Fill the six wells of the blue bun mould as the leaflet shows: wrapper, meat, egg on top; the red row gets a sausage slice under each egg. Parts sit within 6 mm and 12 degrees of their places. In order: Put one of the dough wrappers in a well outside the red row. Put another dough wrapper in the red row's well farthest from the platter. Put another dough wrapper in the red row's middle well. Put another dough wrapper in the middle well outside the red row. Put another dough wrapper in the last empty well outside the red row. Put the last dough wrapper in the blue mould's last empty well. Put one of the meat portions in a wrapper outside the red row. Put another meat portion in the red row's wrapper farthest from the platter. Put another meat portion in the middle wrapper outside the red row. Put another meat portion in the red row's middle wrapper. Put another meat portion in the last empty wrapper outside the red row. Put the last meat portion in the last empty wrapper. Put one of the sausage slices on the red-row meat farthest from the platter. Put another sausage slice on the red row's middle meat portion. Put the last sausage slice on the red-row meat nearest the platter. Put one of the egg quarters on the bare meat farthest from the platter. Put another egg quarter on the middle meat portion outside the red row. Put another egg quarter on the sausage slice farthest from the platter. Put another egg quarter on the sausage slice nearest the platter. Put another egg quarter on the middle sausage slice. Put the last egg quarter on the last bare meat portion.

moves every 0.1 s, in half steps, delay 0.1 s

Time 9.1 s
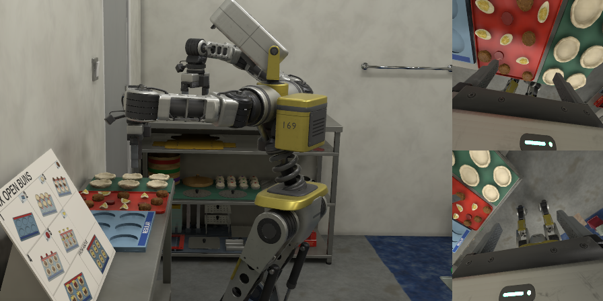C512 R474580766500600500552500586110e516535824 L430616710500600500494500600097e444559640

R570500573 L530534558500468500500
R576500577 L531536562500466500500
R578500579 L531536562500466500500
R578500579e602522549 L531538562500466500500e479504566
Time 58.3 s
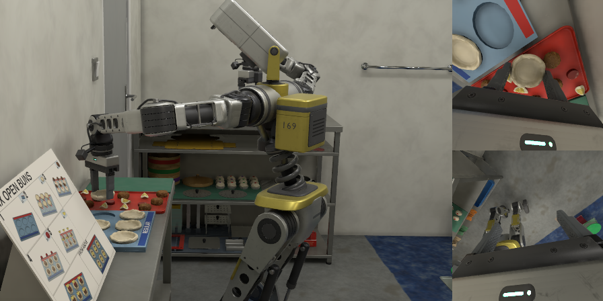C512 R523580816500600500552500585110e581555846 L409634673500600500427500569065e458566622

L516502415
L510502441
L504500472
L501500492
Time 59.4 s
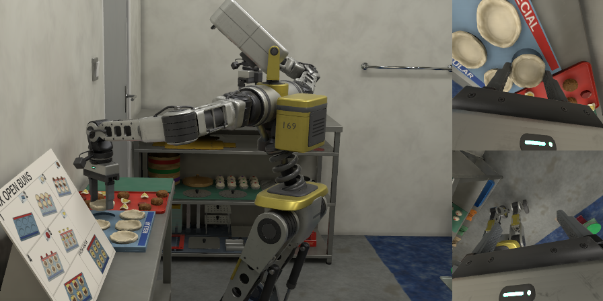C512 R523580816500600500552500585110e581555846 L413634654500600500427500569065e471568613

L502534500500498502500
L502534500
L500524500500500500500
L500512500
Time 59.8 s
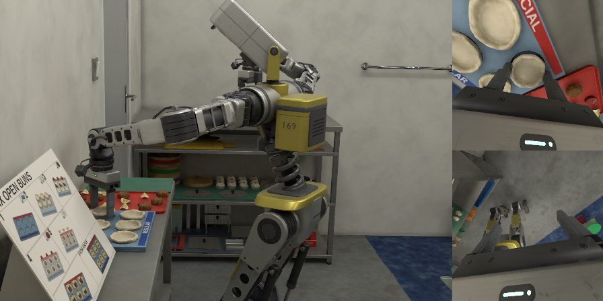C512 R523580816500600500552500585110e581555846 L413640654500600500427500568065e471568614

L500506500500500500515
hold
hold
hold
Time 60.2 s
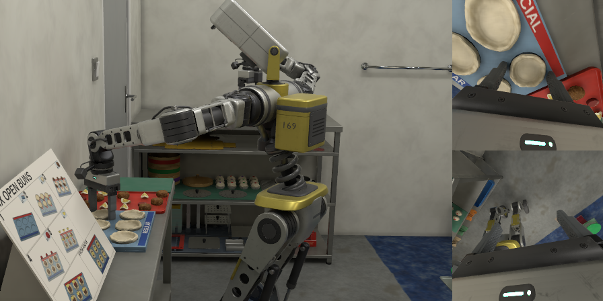C512 R523580816500600500552500585110e581555846 L413642654500600500427500568080e470568614

L500496500
L502478502
L506458506500498500500
L532460526500486500500
L558472550500474500469
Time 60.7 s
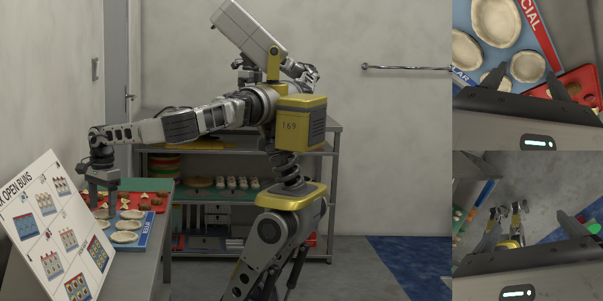C512 R523580816500600500552500585110e581555846 L414637654500600500427500568080e472568613

L571484561500468500500e514508497
L573492563500466498500
L573494563500466498500
L571496561500468500500
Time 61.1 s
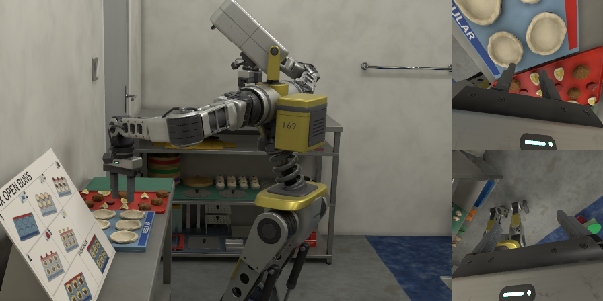C512 R523580816500600500552500585110e581555846 L428632667500600500413500550049e474569612

L554496548500474500500
L534498530502482498500
L517500515
L506500506500498500500
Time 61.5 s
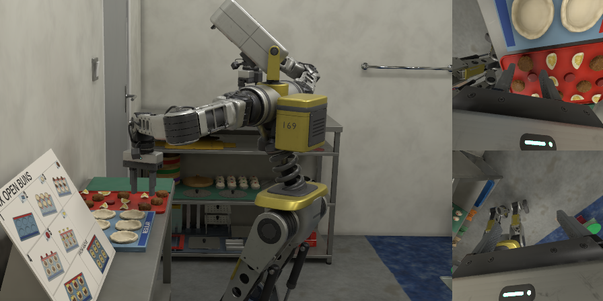C512 R523580816500600500552500585110e581555846 L440632677500600500405500532049e472568613

hold
hold
L498524498
L498546498
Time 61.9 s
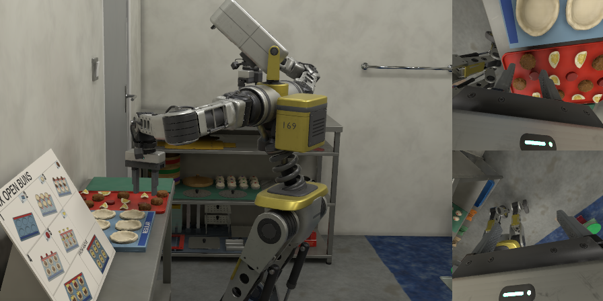C512 R523580816500600500552500585110e581555846 L441632678500600500405500531049e472568613

L498546500
L500534500
L500518500502500500500
L500508500
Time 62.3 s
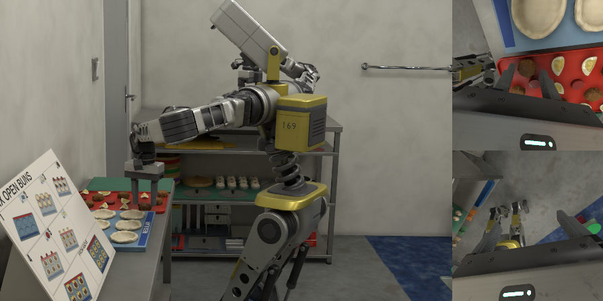C512 R523580816500600500552500585110e581555846 L440641677500600500405500531049e470568614

hold
hold
L500500500500500500482
hold
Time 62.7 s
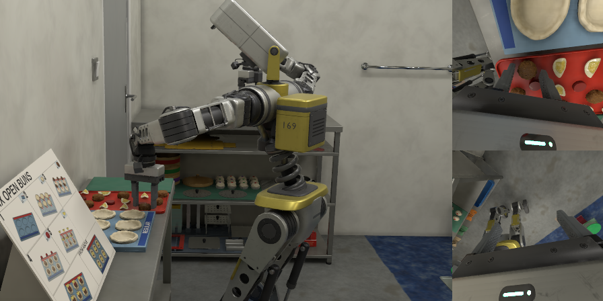C512 R523580816500600500552500585110e581555846 L440642677500600500405500531049e470568614

hold
hold
L500494498
L500472496
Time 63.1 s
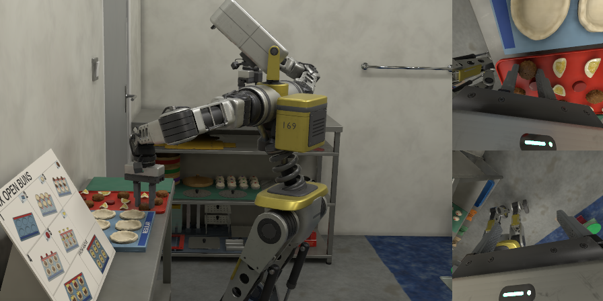C512 R523580816500600500552500585110e581555846 L440642677500600500405500531035e470568614

L499452486
L496460448e558516476
L495478410
L494492392
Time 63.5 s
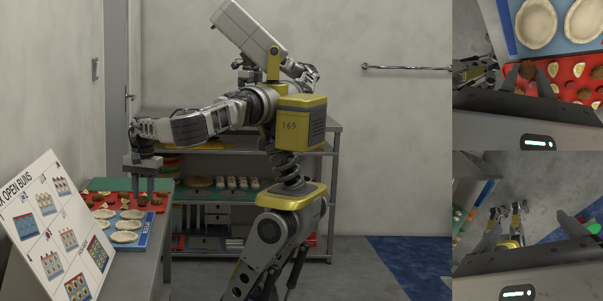C512 R523580816500600500552500585110e581555846 L440634669500600501405500531035e477569611

L494498386
L492500388e577512486
L494500388
L494500388
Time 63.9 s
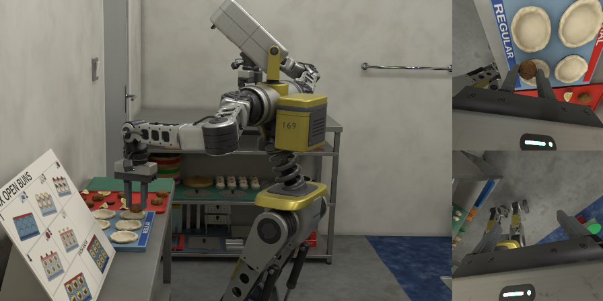C512 R523580816500600500552500585110e581555846 L438633645500600501405500531035e497572606

L492500388
L492500388e528504500
L492500392e520508501
L494500416
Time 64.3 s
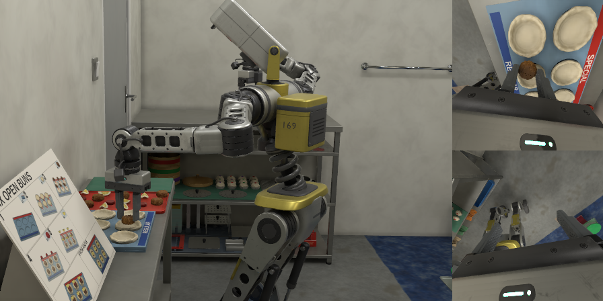C512 R523580816500600500552500585110e581555846 L437633620500600501405500531035e506573605

L496500444
L498500472
hold
hold
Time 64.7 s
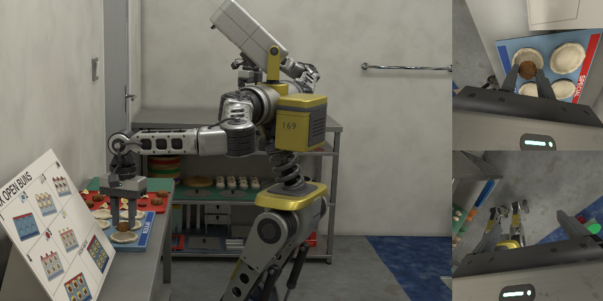C512 R523580816500600500552500585110e581555846 L436633609500600501405500531035e508573605

hold
L498514500
L498528500
L498528500
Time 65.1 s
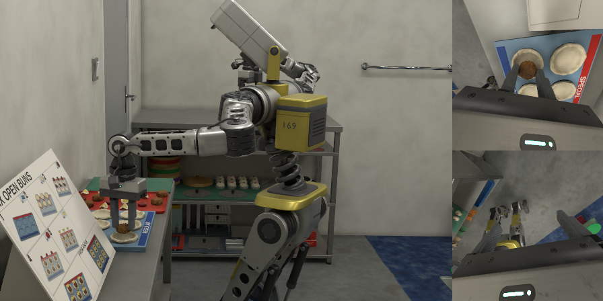C512 R523580816500600500552500585110e581555846 L436635609500600500405500531035e508573605

L498520500
L500512500
L500506500500500500514
hold
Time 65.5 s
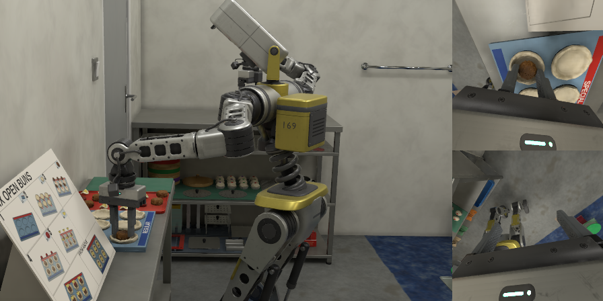C512 R523580816500600500552500585110e581555846 L436639609500600500405500531035e507573605

hold
hold
L502496500
L500476502
L497458508498500500500
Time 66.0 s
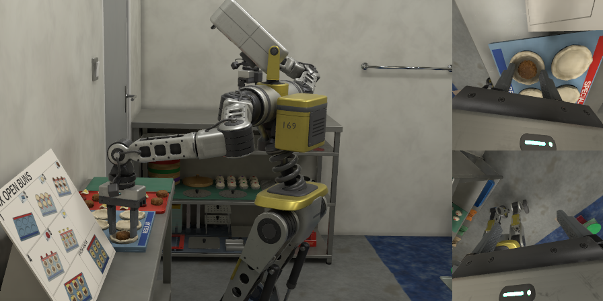C512 R523580816500600500552500585110e581555846 L436639609500600500405500531049e507573605

L479462538496500500500e478498500
L459478571496500500500e452500502
L450490586494500502500e436496505
L450496588494500502500e432490507
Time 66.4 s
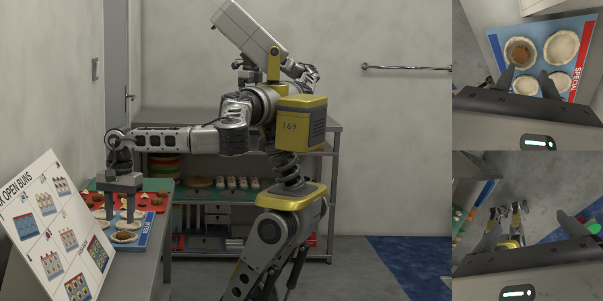C512 R523580816500600500552500585110e581555846 L431632618500600498405500531049e502572605

L452500588494500502500e423494514
L450500588494500502500
L450500588494500502500
L452500588496500502500
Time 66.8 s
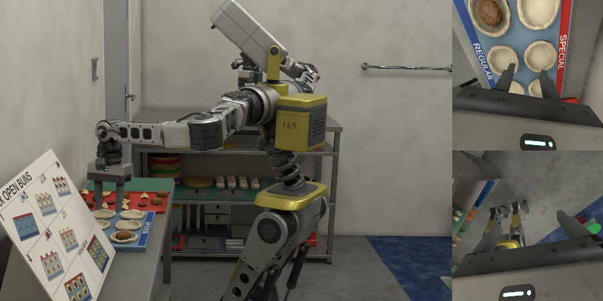C512 R523580816500600500552500585110e581555846 L420631637498600493405500531049e485570608

L450500588496500502500
L450500586494500502500
L450500588494500502500
L452500588494500502500
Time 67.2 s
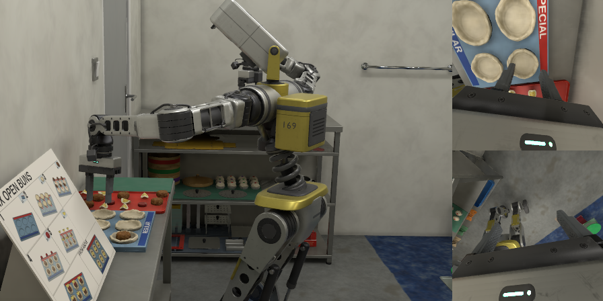C512 R523580816500600500552500585110e581555846 L409631656497599489405500531049e466567617

L452500588494500502500
L452498584496502502500
L463498565496502502500e452488560
L477500542
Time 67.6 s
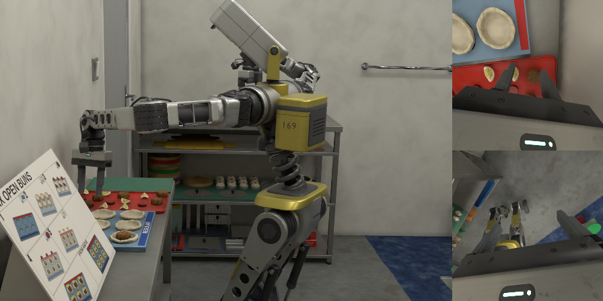C512 R523580816500600500552500585110e581555846 L399631676495599484405500531049e449565632

L489500519
L496500506
hold
L500500500
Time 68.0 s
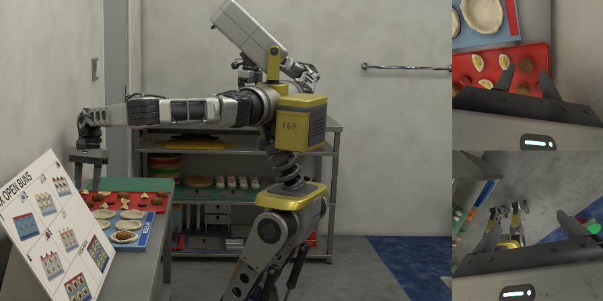C512 R523580816500600500552500585110e581555846 L395631681495598483405500531049e445563637

hold
hold
L500500498
hold
L500500498
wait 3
L500524500
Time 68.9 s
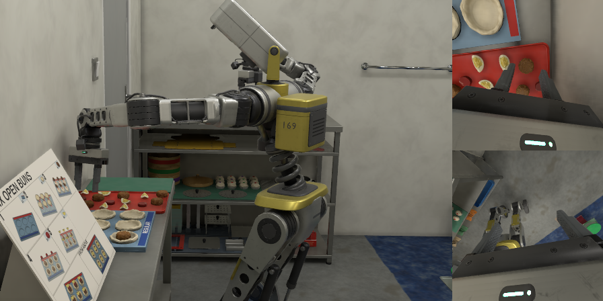C512 R523580816500600500552500585110e581555846 L395631681495598484405500531049e445563637

L502546500
L502546500
L500534500
L500520500
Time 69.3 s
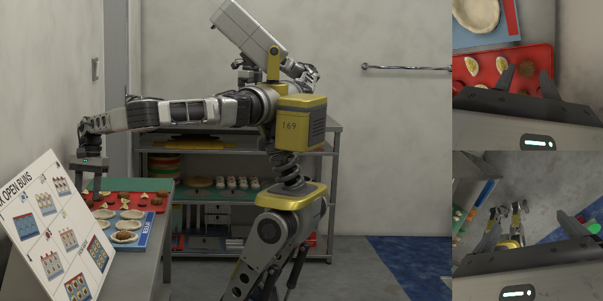C512 R523580816500600500552500585110e581555846 L396638681495598483405500531049e445565638

L500508500
hold
hold
L500500500500500500482
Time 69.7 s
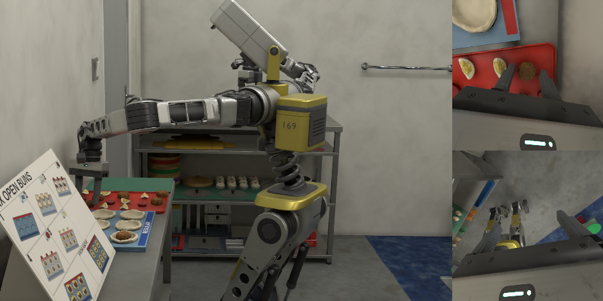C512 R523580816500600500552500585110e581555846 L395641681495598484405500531049e444566638

hold
hold
hold
L500496500
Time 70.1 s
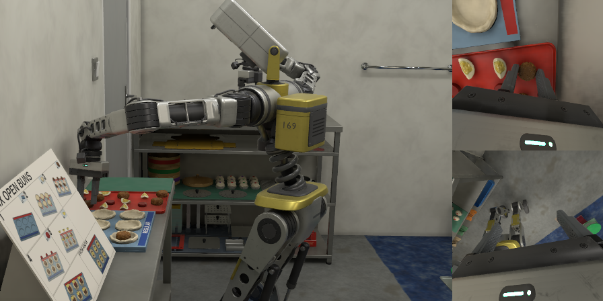C512 R523580816500600500552500585110e581555846 L395641681495598484405500531036e444566638

L500474500
L503454492
L513460455
L520474418
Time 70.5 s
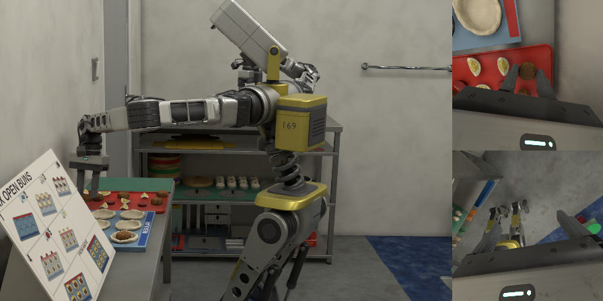C512 R523580816500600500552500585110e581555846 L396635679494598484405500532036e445565637

L525488400
L526496396
L529500398
L527500398
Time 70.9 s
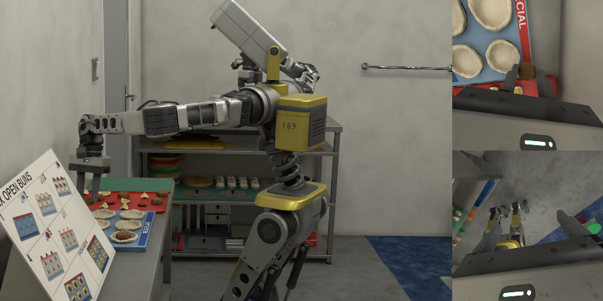C512 R523580816500600500552500585110e581555846 L402632657494599484405500531036e458566623

L526500396
L526500396
L527500398e566514469
L527500398e562514473
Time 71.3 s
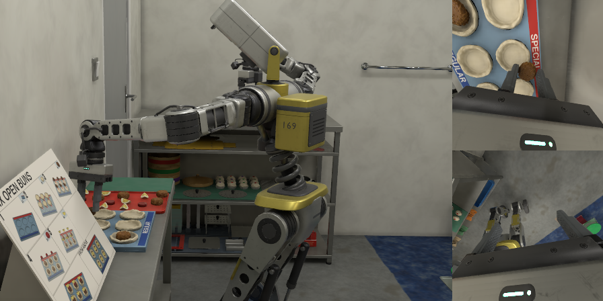C512 R523580816500600500552500585110e581555846 L408632634494599484405500532036e473567613

L526500396e555514480
L525500400
L521500424
L512500451
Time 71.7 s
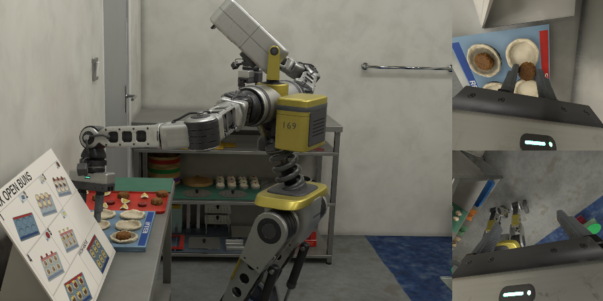C512 R523580816500600500552500585110e581555846 L413632612495599484405500531036e486570608

L504498476
hold
L500500500
hold
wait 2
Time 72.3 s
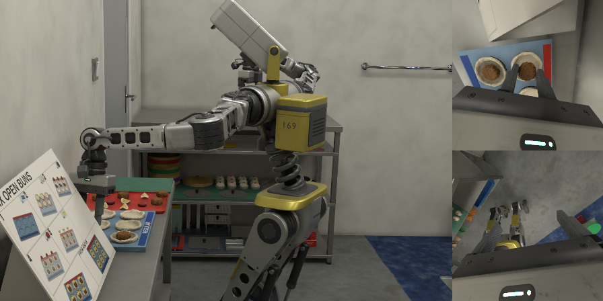C512 R523580816500600500552500585110e581555846 L414632608495598483405500531036e488570607

hold
L500500502
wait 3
L500514500
L500530500
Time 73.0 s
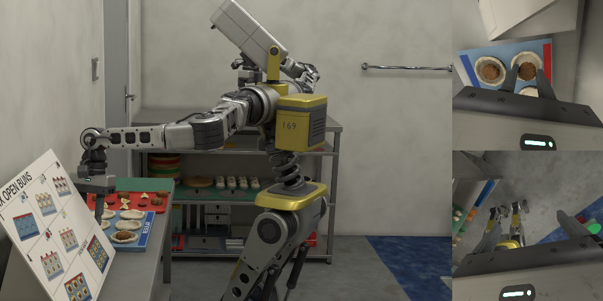C512 R523580816500600500552500585110e581555846 L414632608495598483405500531036e488570607

L500530498
L500520500
L500510502
L500506500500500500514
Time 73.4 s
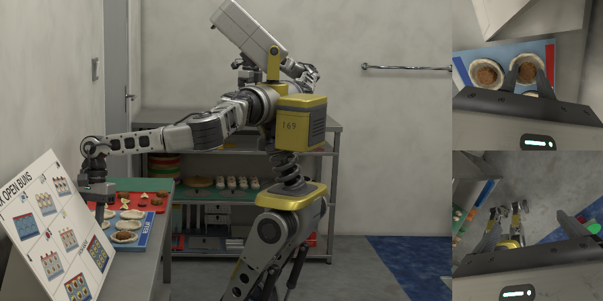C512 R523580816500600500552500585110e581555846 L414638608495598483405500531036e487570607

hold
hold
hold
L500496502
L500476504
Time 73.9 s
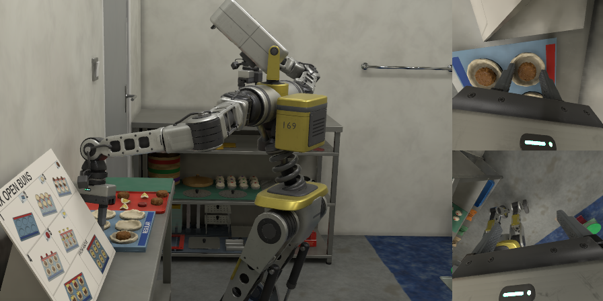C512 R523580816500600500552500585110e581555846 L414639608495598483405500531050e487570607

L505456512
L519462547502498500500e514506497
L534478584506498498500e516510497
L540492601506500498500
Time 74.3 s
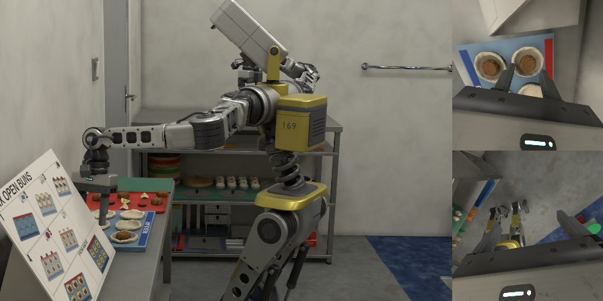C512 R523580816500600500552500585110e581555846 L416632613495599484405500531050e489570607

L540500605506500498500
L540502605506500498500
L542502605508500497500
L542502605508500495500e476500506
